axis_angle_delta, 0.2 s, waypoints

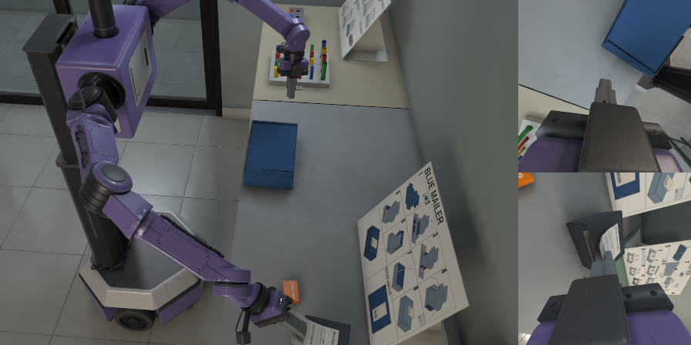R 619 -664 107, 73 -12 -67, 66 -11 74, 5. L 573 182 142, -1 -26 -97, -95 -31 9, 0. Base. Camera 551 -1224 1175, -4 70 -71, 100 7 2

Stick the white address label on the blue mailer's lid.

right position: -0.2 0.5 5.4; rotation: 0.36 0.73 0.58 0.1; gripper: 0.0
left position: -0.1 0.0 0.0
base: 0.0 0.0 0.0
